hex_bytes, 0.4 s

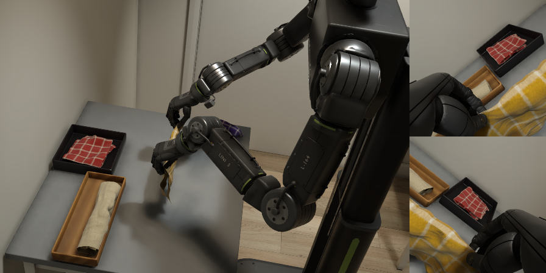R 20 958 1223, -1 100 -9, -99 0 14, 0, tips 14 36 102, 18 47 105, 3 48 104, -11 44 102, -23 45 92. L -6 959 1037, 2 99 10, 99 0 -14, 0, tips 14 -40 102, 17 -50 105, 4 -47 104, -10 -43 102, -23 -45 92. Base. Camera 1111, 7 63 77, 99 -11 0

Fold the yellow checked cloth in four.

6339227DD7FF80083FFFF8008008008008008008008008008008008008008008009C36BB82F7ED830871FFF800800800800800800800800800800800800800800800800800800
